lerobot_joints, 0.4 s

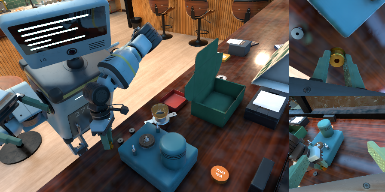R joints 74 83 14 138 -73 76 34, 344 -283 322, 77 48 -42, 51 -86 -7, 110. L joints 150 -1 -105 100 -65 63 128, 383 -113 92, 14 -16 -98, 54 -81 22, 26. Torso joints 426. Base. Camera 846 -325 650, -58 55 -60, 74 66 -12
{"right_j1.pos": 74.0, "right_j2.pos": 82.9, "right_j3.pos": 14.2, "right_j4.pos": 137.9, "right_j5.pos": -72.6, "right_j6.pos": 75.9, "right_j7.pos": 34.0, "right_grip.pos": 100, "left_j1.pos": 150.2, "left_j2.pos": -0.8, "left_j3.pos": -104.6, "left_j4.pos": 100.4, "left_j5.pos": -65.3, "left_j6.pos": 62.6, "left_j7.pos": 128.4, "left_grip.pos": 23, "t1.pos": 425.7, "forward.pos": 0.0, "left.pos": 0.0, "turn_left.pos": 0.0}

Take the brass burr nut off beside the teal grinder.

{"right_j1.pos": 74.1, "right_j2.pos": 83.1, "right_j3.pos": 14.1, "right_j4.pos": 138.0, "right_j5.pos": -72.6, "right_j6.pos": 75.7, "right_j7.pos": 34.0, "right_grip.pos": 100, "left_j1.pos": 143.2, "left_j2.pos": -7.7, "left_j3.pos": -106.2, "left_j4.pos": 94.6, "left_j5.pos": -63.4, "left_j6.pos": 67.8, "left_j7.pos": 117.2, "left_grip.pos": 18, "t1.pos": 425.8, "forward.pos": -0.1, "left.pos": 0.2, "turn_left.pos": 0.0}
